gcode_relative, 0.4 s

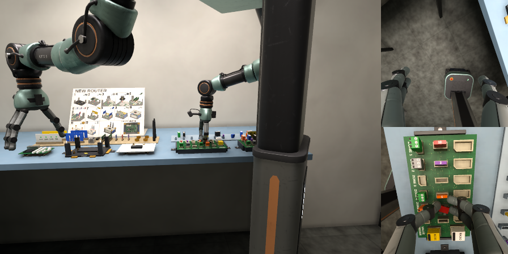R 270 -333 46, 5 3 -100, 56 -83 1, 12, tips 0 -15 145, 12 13 146, -12 15 147. L 545 238 155, 0 0 -100, 0 -100 0, 126, tips 0 75 145, 12 -74 147, -12 -74 147. Base. Camera -186 606 334, 48 -85 -21, -87 -49 -1

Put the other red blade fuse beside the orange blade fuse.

T1 G91 G1 X-0.9 Y-1.9 Z0.8 A0.5 B0.0 C-19.8 S0.0
